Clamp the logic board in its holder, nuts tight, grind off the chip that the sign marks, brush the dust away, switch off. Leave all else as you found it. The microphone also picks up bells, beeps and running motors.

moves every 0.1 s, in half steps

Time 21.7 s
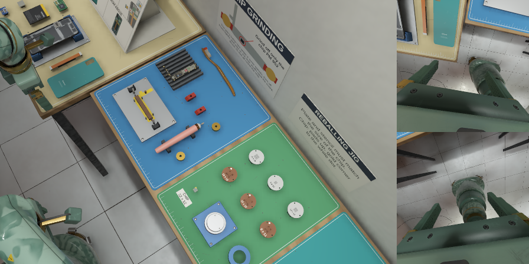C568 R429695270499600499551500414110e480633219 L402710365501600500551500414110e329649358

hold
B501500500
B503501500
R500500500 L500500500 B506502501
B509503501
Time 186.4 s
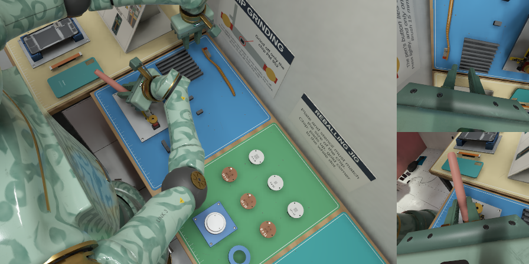C568 R449731377429564528537500593019e498675292 L501723414500600500414500449027e429664403

R497500499
R497500499
hold
R498498501
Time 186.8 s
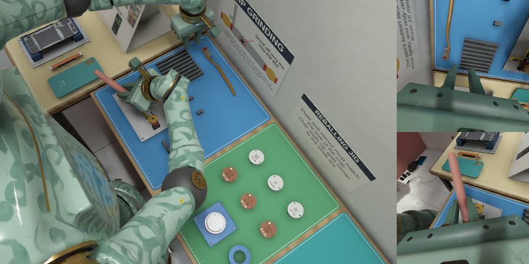C568 R449731377429564528537500593019e498675292 L501723414500600500414500449027e429664403

hold
R497500502
hold
R498500501
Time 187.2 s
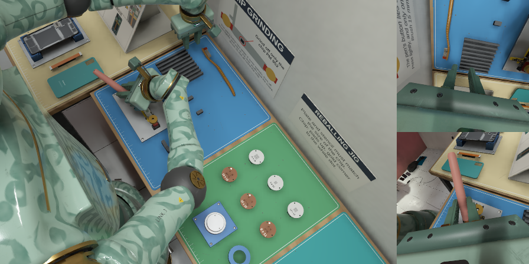C568 R448731377429564528537500593019e497675293 L501723414500600500414500449027e429664403

hold
R499500503
hold
R498500501
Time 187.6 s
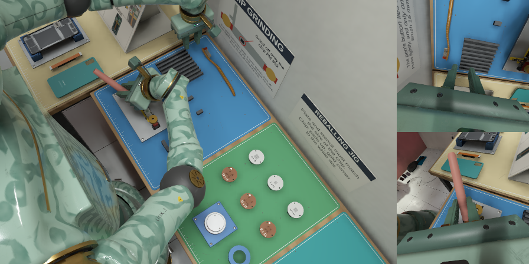C568 R448731377429564528537500593019e497675293 L501723414500600500414500449027e429664403

hold
R497498502
hold
R497500502
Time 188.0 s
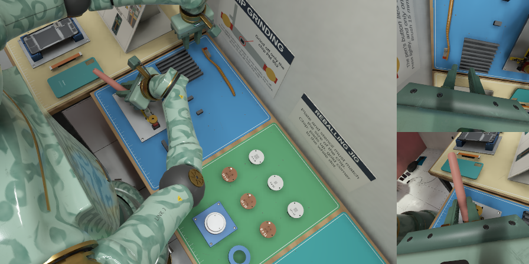C568 R448731378429564528537500593019e497675293 L501723414500600500414500449027e429664403

hold
hold
R501500502
hold
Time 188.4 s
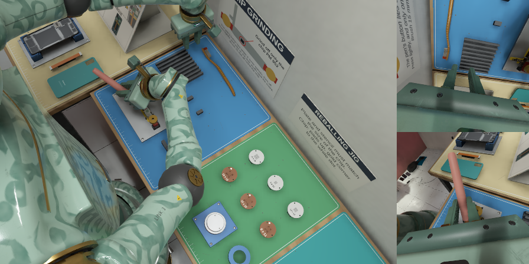C568 R448731378429564528537500593019e496675294 L501723414500600500414500449027e429664403

R503500501
hold
R503500501
hold
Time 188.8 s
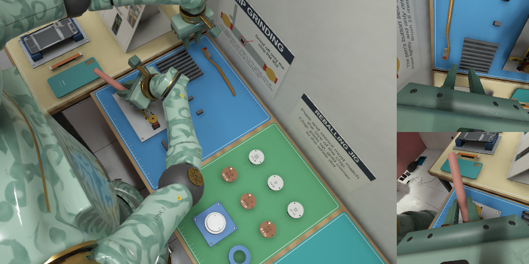C568 R448731378429564528537500593019e496675294 L501723414500600500414500449027e429664403

R501500502
hold
R501500502
hold
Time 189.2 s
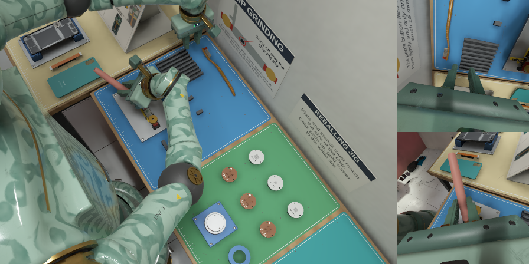C568 R449731379429564528537500593019e496674294 L501723414500600500414500449027e429664403

hold
R501498497
hold
R501500497
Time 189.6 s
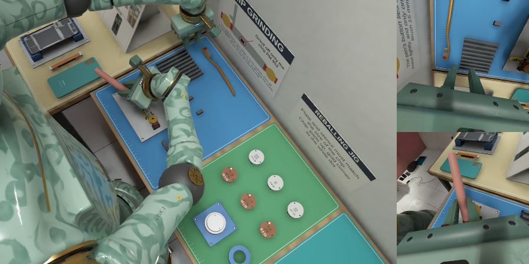C568 R449731378429564528537500593019e496674294 L501723414500600500414500449027e429664403

hold
hold
R499502498
hold
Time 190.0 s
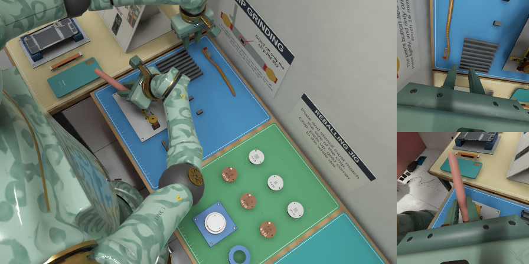C568 R449731378429564528537500593019e496674294 L501723414500600500414500449027e429664403

R499500498
R499498498
R497498499
R496494497
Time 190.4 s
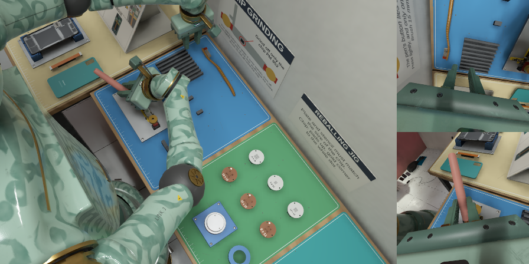C568 R449731378428564528537500593019e496675294 L501723414500600500414500449027e429664403

R496486497
R497486499
hold
hold
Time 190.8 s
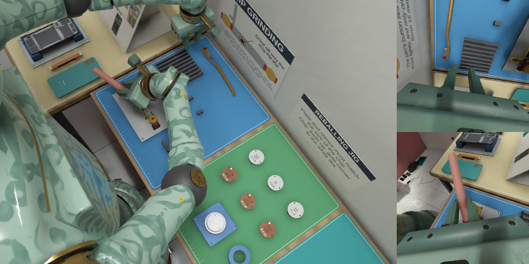C568 R448729378429564528537500593019e497674293 L501723414500600500414500449027e429664403

R499498498
hold
hold
hold
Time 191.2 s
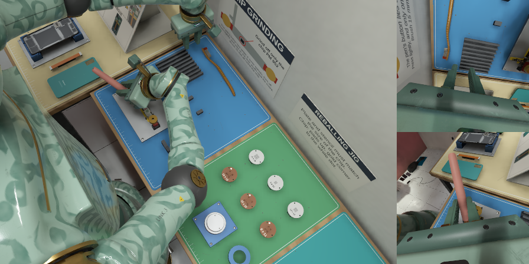C568 R448729378428564528537500593019e498674293 L501723414500600500414500449027e429664403

hold
R473498508
R447498516
R439500518
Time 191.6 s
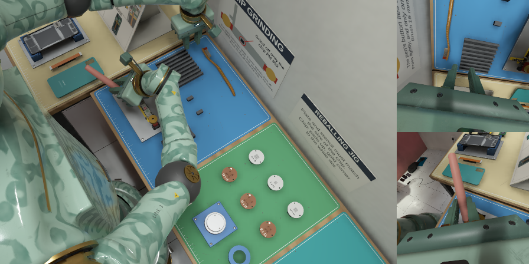C568 R441729380428564528536500593019e494674295 L501723414500600500414500449027e429664403

R452504513
R473502506
hold
hold
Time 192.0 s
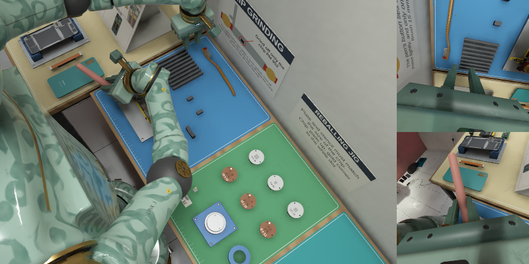C568 R437729381428564528537500593019e490675297 L501723414500600500414500449027e429664403

R500500500
R500500500
hold
hold
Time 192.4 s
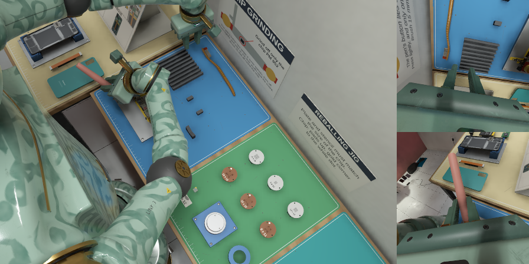C568 R437730381428564528537500593019e490674297 L501723414500600500414500449027e429664403

hold
hold
hold
hold
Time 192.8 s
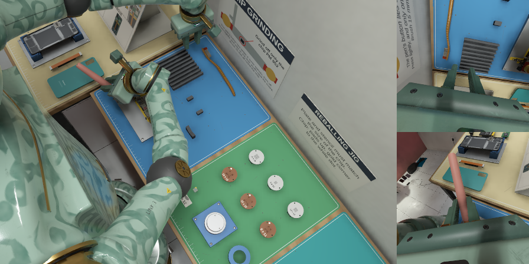C568 R437730381428564528537500593019e490675297 L501723414500600500414500449027e429664403

hold
hold
hold
hold
